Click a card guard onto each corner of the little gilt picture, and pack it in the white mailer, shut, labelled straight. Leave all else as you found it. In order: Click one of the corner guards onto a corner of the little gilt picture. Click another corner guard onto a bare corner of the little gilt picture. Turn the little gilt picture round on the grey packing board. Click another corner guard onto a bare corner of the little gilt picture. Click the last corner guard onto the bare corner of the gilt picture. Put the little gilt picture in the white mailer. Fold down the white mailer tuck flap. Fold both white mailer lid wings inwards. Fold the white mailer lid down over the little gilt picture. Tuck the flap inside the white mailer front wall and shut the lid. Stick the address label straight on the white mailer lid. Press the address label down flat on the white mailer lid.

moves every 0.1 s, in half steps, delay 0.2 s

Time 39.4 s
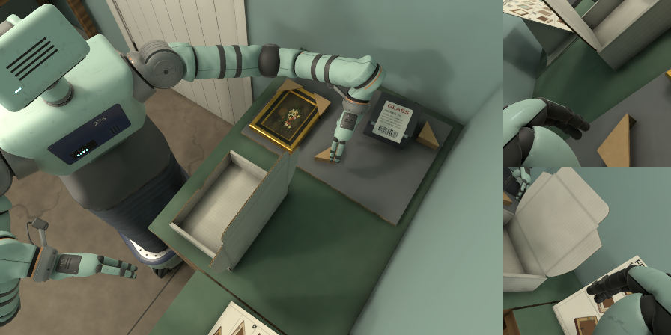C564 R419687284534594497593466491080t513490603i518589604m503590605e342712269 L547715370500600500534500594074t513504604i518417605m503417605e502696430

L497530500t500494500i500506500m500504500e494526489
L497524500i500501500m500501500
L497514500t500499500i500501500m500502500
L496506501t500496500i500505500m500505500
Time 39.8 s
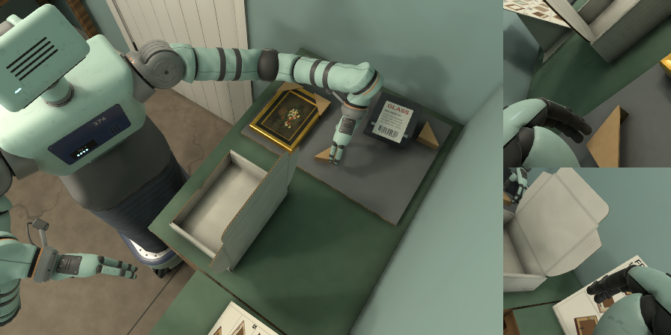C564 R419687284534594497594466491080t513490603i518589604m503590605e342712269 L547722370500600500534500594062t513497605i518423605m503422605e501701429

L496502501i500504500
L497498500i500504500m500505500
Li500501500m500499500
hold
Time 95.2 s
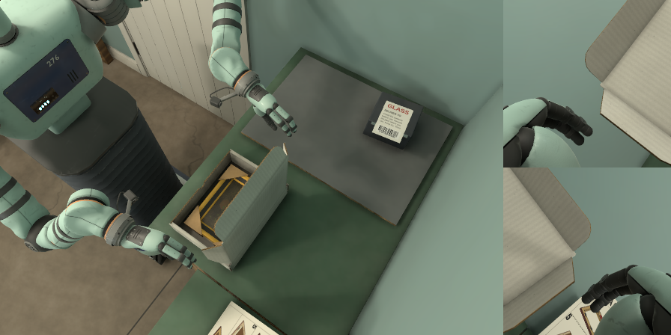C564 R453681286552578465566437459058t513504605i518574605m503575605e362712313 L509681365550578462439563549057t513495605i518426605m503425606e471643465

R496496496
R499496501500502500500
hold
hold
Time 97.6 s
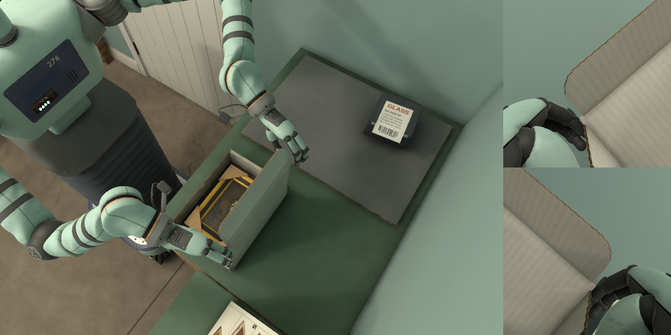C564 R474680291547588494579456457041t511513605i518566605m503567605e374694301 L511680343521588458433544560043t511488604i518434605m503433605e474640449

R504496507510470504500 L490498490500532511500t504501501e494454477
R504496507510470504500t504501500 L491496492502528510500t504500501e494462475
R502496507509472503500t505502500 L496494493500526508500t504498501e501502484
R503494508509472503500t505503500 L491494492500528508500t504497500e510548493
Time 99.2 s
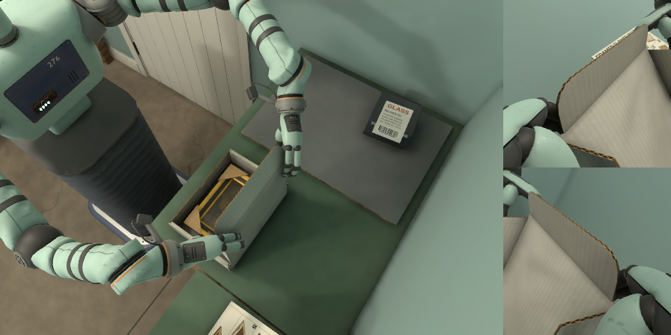C564 R477680296531589533594466501043t513511604i518567605m503567605e378682296 L508679339479589459470534589043t513489604i518433605m503433605e475647442

hold
R479504519493496493500 L473504513496504490500
R460512536486492486500 L452514526491508480500
R450516543483490480500 L443516533488510478500
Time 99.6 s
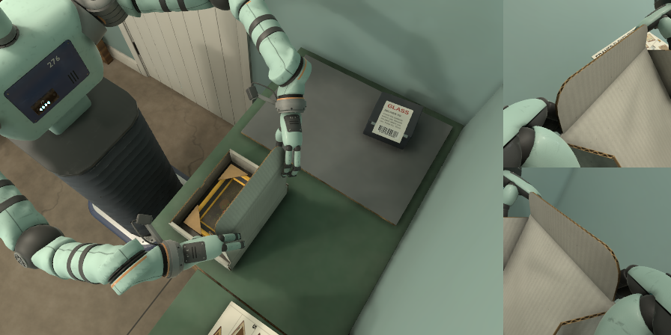C564 R477680297532589533594466502043t513512604i518567605m503567605e377684296 L507679339480589459471535589043t513488605i518433605m503433605e475647445

R448518545483490480500 L440518536488512478500
R450526540484492482500 L443526536488512478500
R453534538484492482500 L447534532487510479500t503497500
R457542536483494480500t503503500 L450540529487506479500t503498500
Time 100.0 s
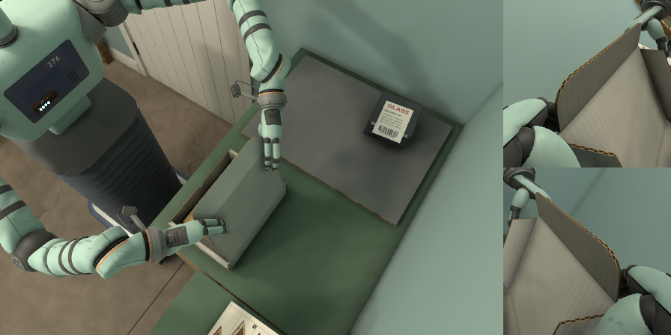C564 R467684305542588523588454514042t513512604i518567605m503567605e366698297 L496684347492587452485546587041t513486604i518433605m503433605e473650458

R461546532486494480500e450562540 L454546528487506479500t502499500
R462552527486496480500t502502500 L458552523487506479500t502500500
R466556523486498480500 L464556523486504480500
R472554517487498482500 L469554517486502483500
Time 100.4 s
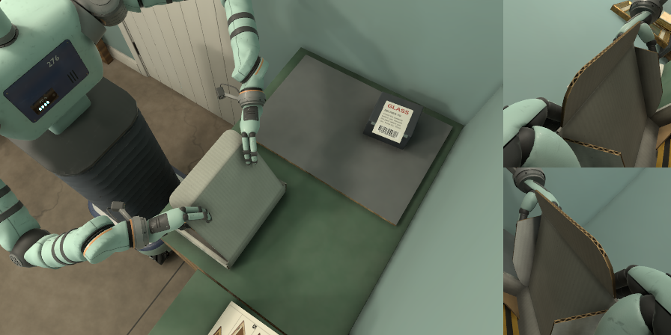C564 R458693312554583515579444525042t514513604i517568605m503567605e354711305 L487693353504583444497556582041t514486604i518432605m503433605e470657467

R479548513491500483500 L476548513488500486500t501500500
R487528507494500489500t501502500 L485528507491500492500i500501500
R494508503t500501500
Ri501499500 Li500502500
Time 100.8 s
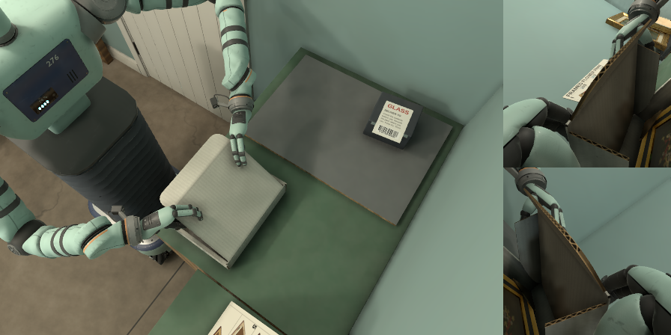C564 R453704315565576509571436530042t514512604i517568605m503567605e345718312 L483704356513576436505564577043t513488604i518432605m503433605e466672472

Lt501500500
Rt500502500
Ri500499500 Lt501499500
Rt500502500
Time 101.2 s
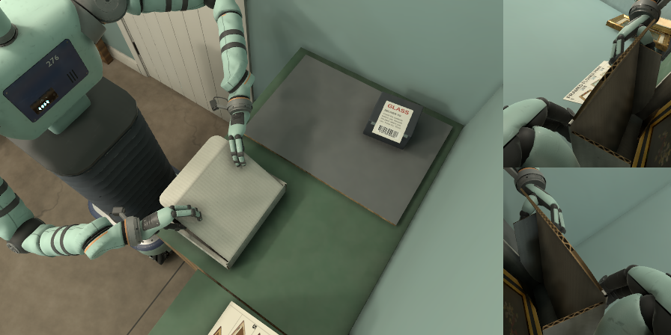C564 R453704315565575509570436531043t514511605i518567605m503567605e344718312 L482704356513575435506564576043t513489604i518433605m503433605e465673473

hold
R494480494t500503500
R488452486e508486480 L496498499
R489428492500504503500t500504500e521478476
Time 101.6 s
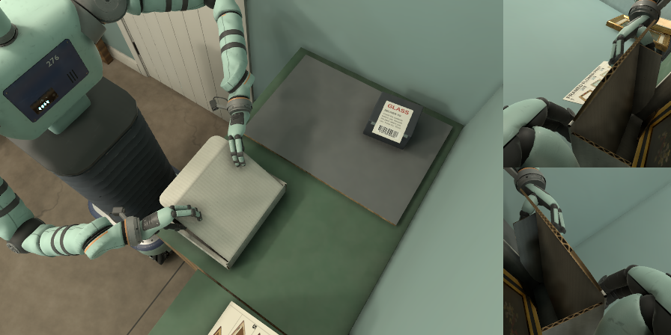C564 R452703314565575509570436531044t513510605i518567605m503567605e345718311 L482704356513575435506565576044t513489604i518433605m503433605e465672473

R494414506502508507500e539472474
R505420530500522517500t500501500e563470486
R514434552502538530500t500498500e591466507
R518456565506548537500e604460522 Lt502498501
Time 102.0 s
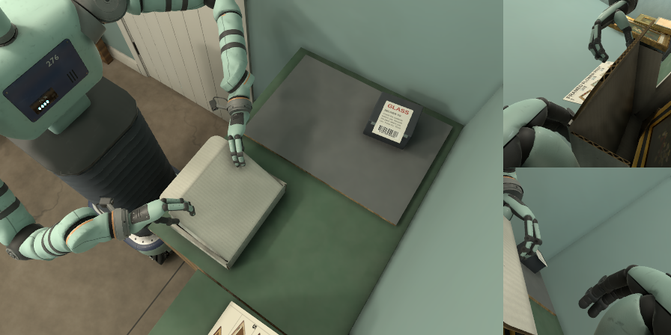C564 R452687316560580504577441525041t513514605i518567605m503567605e353712306 L482704356513575435506564576044t512489604i518433605m503433605e465672473

R517478569509552539500e601448520
R515494568512554539500e596438518
R515502565516556538500e591436532 L496498499t502498500i501502500
R515520554518548536500e570450537
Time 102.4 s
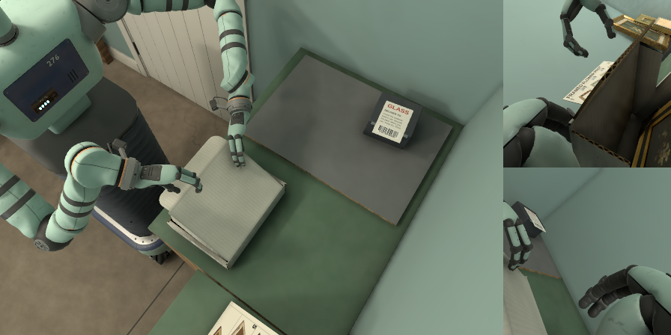C564 R455682331533594492594467488042t513512605i518567605m503567605e375701311 L482704357513575435506565576043t513489605i518432605m503433605e465672473

R512540539516534535500e544468529
R503550523513520527500e518482507 Li500503500
R496548507510508518500e500488483
R493540502506502511500e492490473 L501480501501500499500
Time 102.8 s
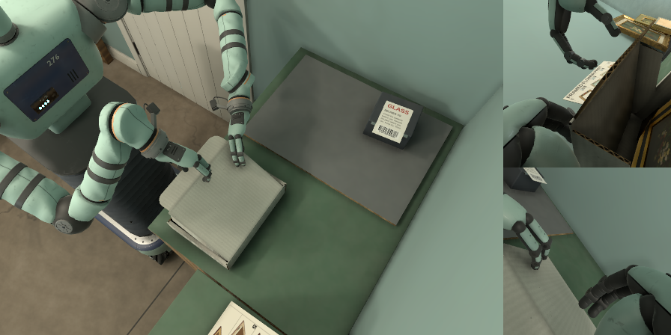C564 R458690340506600497592493460042t513512605i518567605m503567605e386694317 L482705357513575435505565576043t513489605i518432605m503433605e465672473

R493534502503500506500e491492472 L507456507503500500500t501498499
R493522502503500503500e493494479 L514442486511502503500i499500500
R494508500 L522442449520502505500t500499500i500498500
L530454423528500508500t499501500i500498500
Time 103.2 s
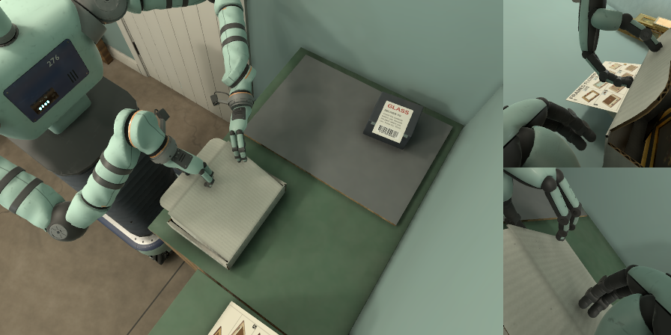C564 R457698341500600500591500459043t513511605i518567605m503567605e384692311 L484697356512578438506561579040t514487604i518435605m503433605e468663471

L535470409535498506500
Rt499501500 L537482402538500506500t499501500
L537488399540500508500
L535502400538500506500
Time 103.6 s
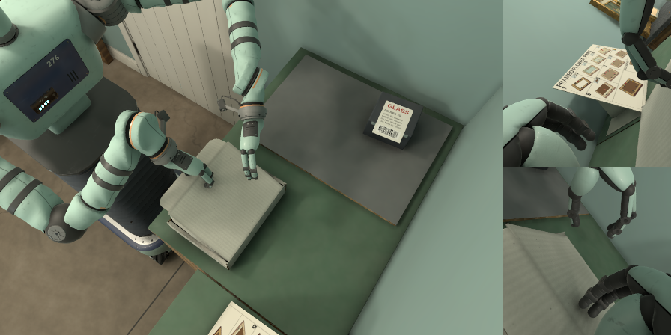C564 R457698341499600500591501459044t514510605i518567605m503567605e384692311 L493692338506591460503540592042t513488604i518433605m503433605e475648446

Rt499502500 L532522403535500506500
L523546422528500505500
L510572449518498501500
Rt499503499 L501582476508498500500
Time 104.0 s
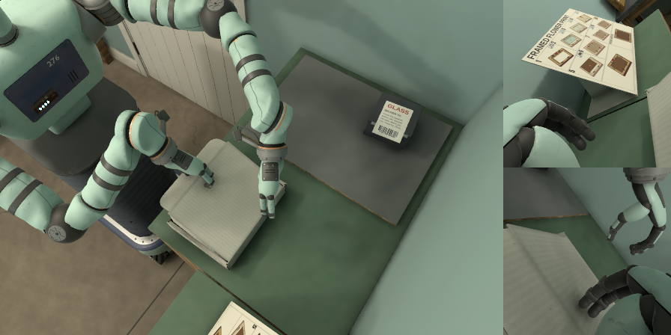C564 R457698341500600500591501459044t513510605i518567605m503567605e384692311 L500697319500599485502515599043t513488604i518433605m503433605e470651413

L494576497503500500500
L490564507
Rt499502500 L489552509
R499506499494500486500 L490534507
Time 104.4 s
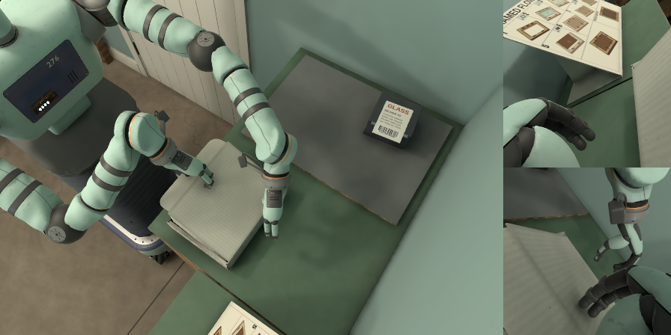C564 R457698341500600500591501459042t512512604i518567605m503567605e384692311 L500714316500599490502510599043t513488604i518433605m503433605e465661405

R500522494482500464500
R504526493481500456500t500502500
R507520493487498468500 L494498500
R511516489 Lt501501500
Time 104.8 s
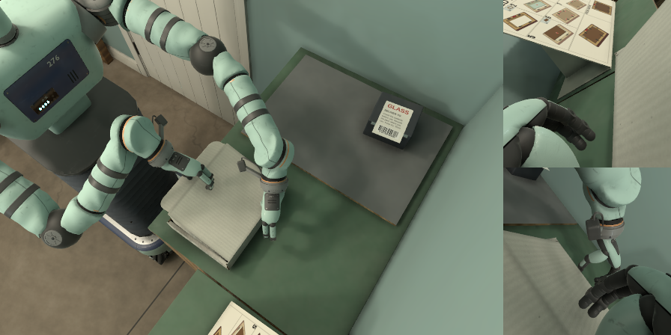C564 R458702340520598491589478460043t512511604i518567605m503567605e378696308 L499718317500599489501511599042t512488604i518433605m503433605e465663405

R517512486500500500500t501503500
R520508486503500508500
R518504490506500514500 Lt502501500
R511504494506500511500
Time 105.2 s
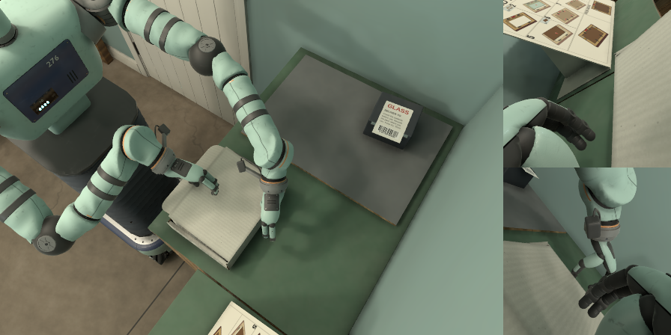C564 R462705337522597490589475461041t512513604i518567605m503567605e377695306 L499719316500599490502510599043t512488604i518433605m503433605e464663405

R503506497t500499501
R496510501500500497500
R490516504499500496500e490504493
R487518507t500498500 Lt502502501
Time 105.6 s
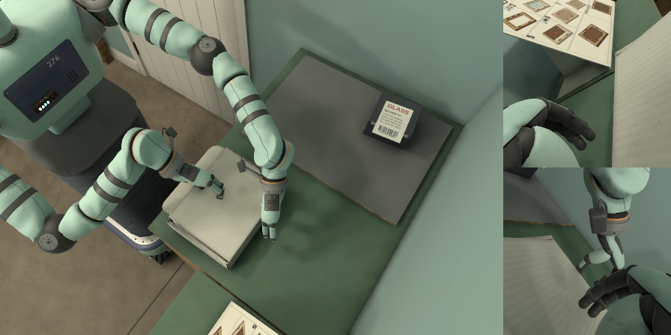C564 R463707336518598492590481460041t513514605i518567605m503567605e378695306 L499719316500599490502510599042t512488604i518433605m503433605e465663405

R487520507500500503500
R489518509503500506500t500496500
R487514510503500506500t500495500
R487508510503500508500
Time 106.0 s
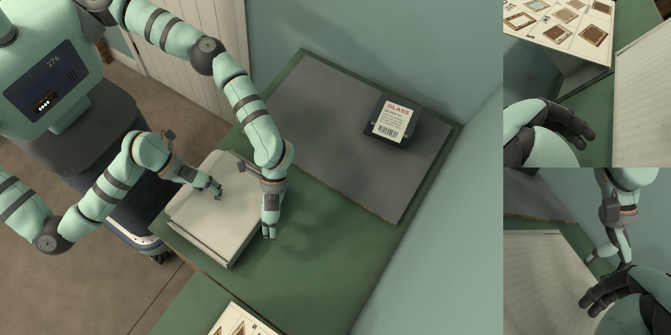C564 R461712338517598493590482460040t513514605i518567605m503567605e376696306 L499719316500599490502510599043t512489605i518433605m503433605e464663405

R487506510504500510500t501493500 Lt503501500
R486504509506500511500t501490501
R486502509504500513500t501489501 Lt503500499
R489504509504500513500t501488501
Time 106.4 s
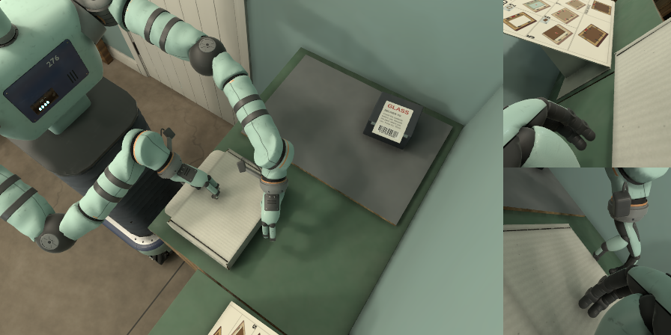C564 R459713339510599496591490460037t513517604i518567605m503567605e377697308 L499719316500599490502510599043t512489605i518433605m503433605e464663405

R492506506504500510500t500498500
R494510503506500508500t500503500
R496518501504500510500i500499500
R497520503503500508500 L500480500t503502500
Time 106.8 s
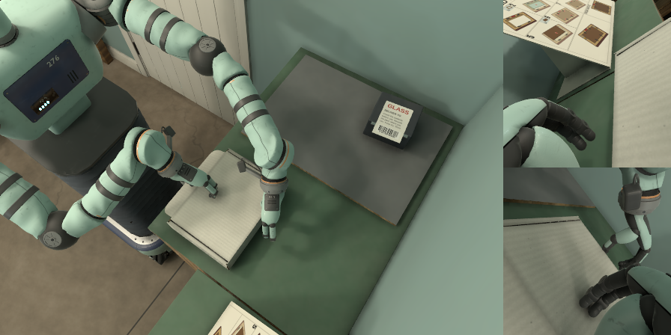C564 R457714340502600500591498459048t513508605i518569605m503569605e378697309 L499719316500599490502510599042t512487604i518433605m503433605e464663405

Rm500498501 L507450496t503503501
R497508500i500497501m500497501 L511432491
R497484500 L511432491t499500500
R499464501i500496500m500496501 L508450494t498499500
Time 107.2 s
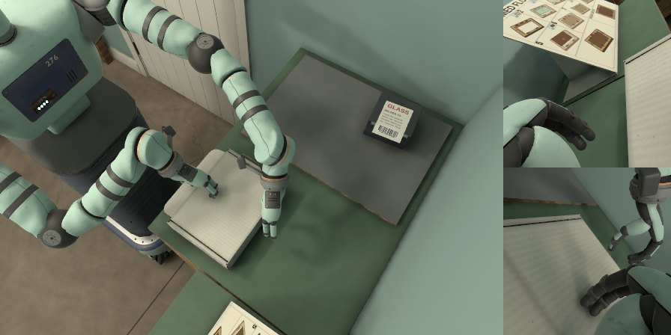C564 R457714340501600500591499459046t513511605i518569605m503570605e378697310 L501710315500599489502511599044t515490605i518433605m503433605e464659404

R499450501i500498500m500499500 L500474500
R496458501i500500499 L494488503
R496478501i500501500
Rm500501500
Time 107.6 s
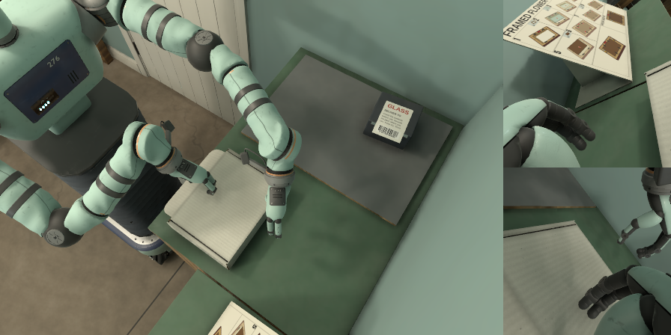C564 R457706340499600501591502460043t513511605i518566605m503566606e381694310 L502704314500599489501511599043t513489605i518433605m503433605e464656403

hold
hold
hold
hold
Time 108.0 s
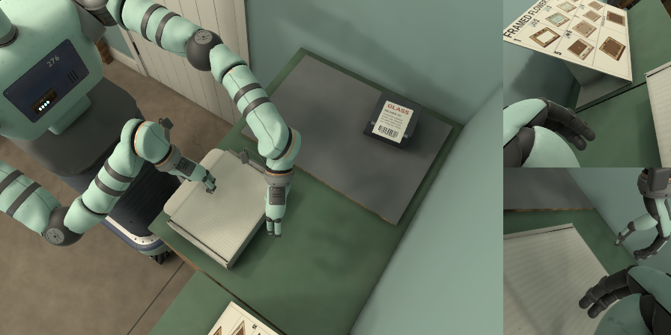C564 R457705340498600501591502459043t513511605i518567606m503567605e382694311 L502704314500599489501511599043t513489605i518433605m503433605e464656402

L493498507e501494501
hold
hold
hold
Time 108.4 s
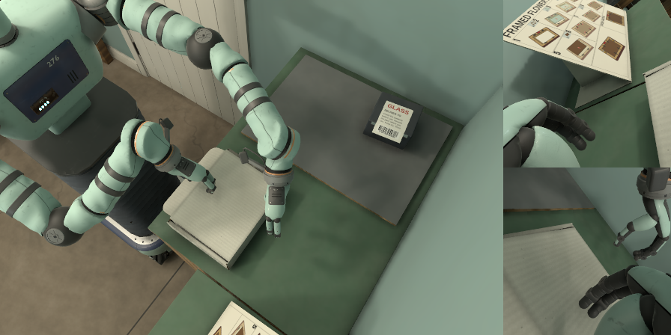C564 R457705340498600501591502459043t513511605i518567606m503567605e382694311 L502704315500599489501511599043t513489605i518433605m503433605e465655404

R485498504490500482500e480510483 L493518504
R470496508481500462500 L490540507
R462496511479498452500 L489544509
R462502511479498452500 L487540507
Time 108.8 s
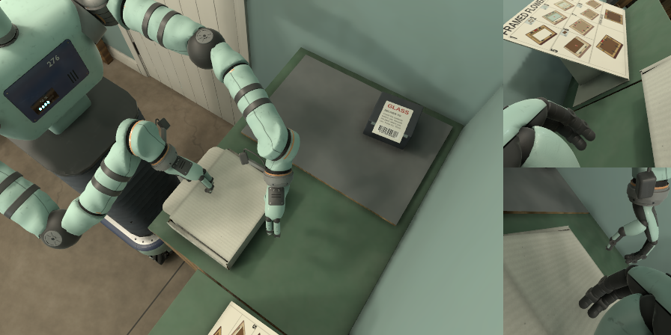C564 R455705341513599494590486460043t513511605i518567606m503567605e377697308 L501709316500599490501510599043t513489605i518433605m503433605e465657404

R472522509484500462500 L487538507
R485540504488500472500e464508477 L490532507
R493540502490498479500 L494516506
R497534500493500482500 L497502503
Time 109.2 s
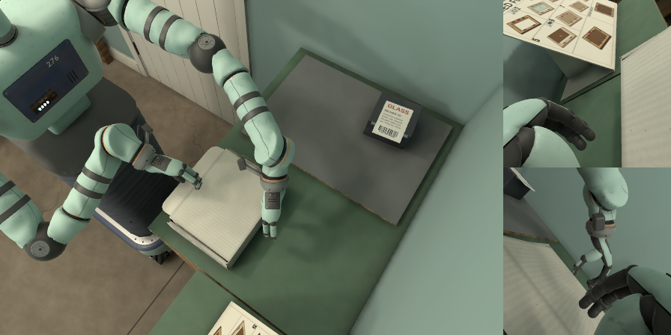C564 R450710342542589482582455464043t513511605i518567606m503567606e367701302 L500718317500599489501511599043t513489605i518433605m503433605e465662406

R500522497491500480500
R501510496490500476500t499501500
R504502496490500479500
R506496494491500483500t499502499
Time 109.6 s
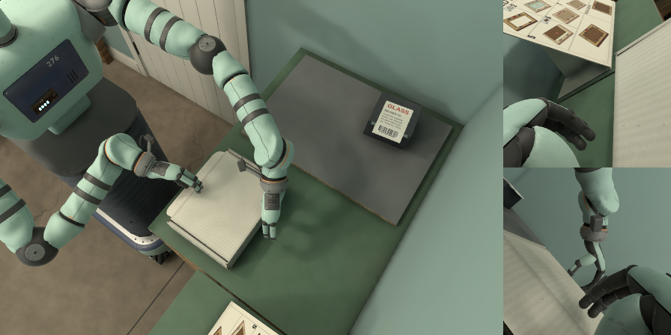C564 R450715342555580476573440468044t513510605i518567606m503567606e363703301 L500718317500599489502511599043t512488605i518433605m503433605e465663405

R507490493494500486500t499503499e504488490 Lt502501500
R508486491496500490500t499505499
R508482491499500496500 L496498501500498500500t503501500
R510482493501500501500t499506500
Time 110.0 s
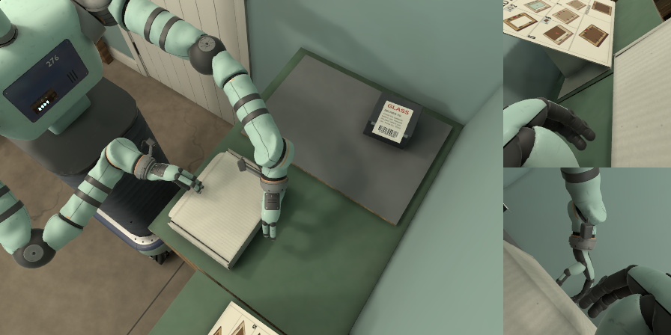C564 R451713341563573473567431471046t513508604i518567606m503567606e363701299 L500718317500599489502511599042t511488604i518433605m503433605e465663405

R508480494503500506500 Lt504501500
R506478494502502507500t500506500 Lt504502500
R506478494503502508500 Lt505502500
R506476497506500511500t500500501
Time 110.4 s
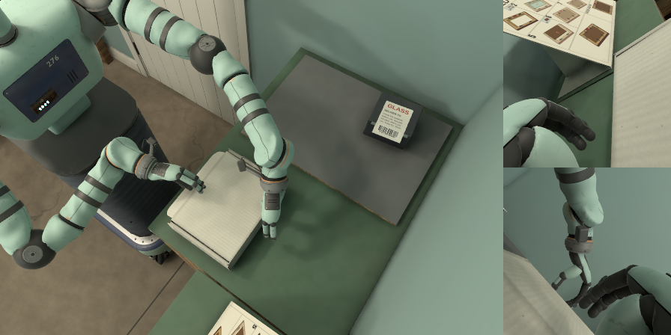C564 R453710339560575473569434470041t512513604i518567606m503567606e364700299 L500718317500599490501510599043t512488604i518433605m503433605e465663405

R506476497506500514500t500497501
R506476497507500515500e518484498
R507476496507500515500t501498500
R507478496507500515500
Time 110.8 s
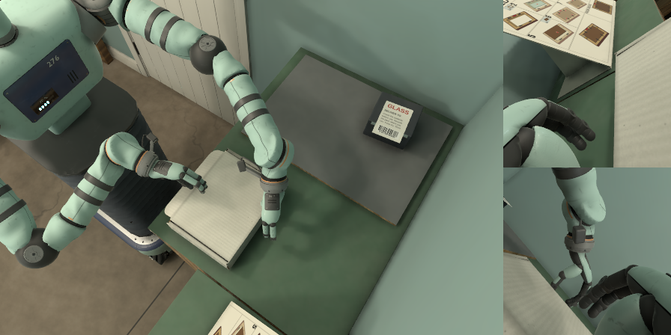C564 R455706338552582477576443467042t512513605i518567606m503567606e367698299 L500718317500599490501510599043t514489604i518433605m503433605e465663406

R504486499504500510500
hold
Lt501500501
hold
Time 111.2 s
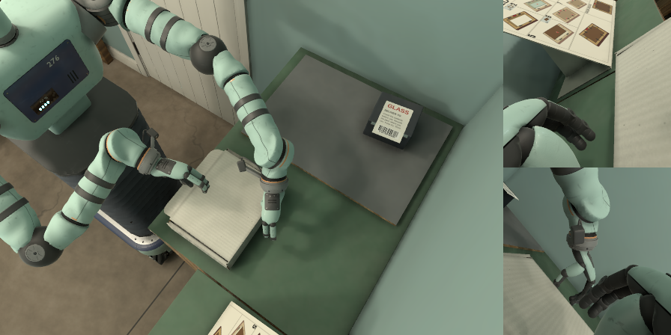C564 R456703338545587480580450465043t513512605i518567606m503567606e370696300 L500718317500599490501510599043t514489604i518433605m503433605e465663406

hold
Lt501500500
R492496506t500495500i500505500m500505500
R483494514t500489500i500511500m500511500
R478498520500498500500t500484500i500516500m500515500
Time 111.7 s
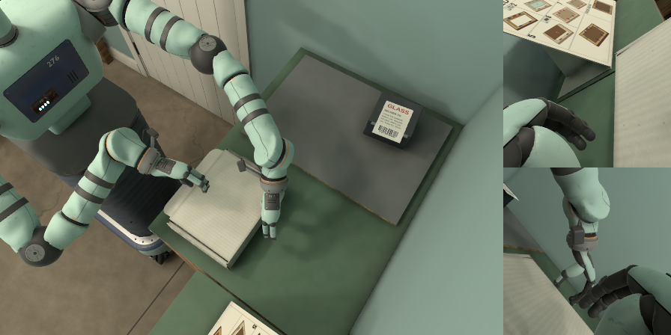C564 R456703338546587480579450465043t513511605i518567606m503567606e370697300 L500718317500599490501510599043t514489605i518433605m503433605e465663406

R475508520t500483499i500514500m500517500 Lt500500499
R475518517t500488498i500509499m500513499
R478524515i500506498e489512503
R483528512t500497499i500504499e490506499
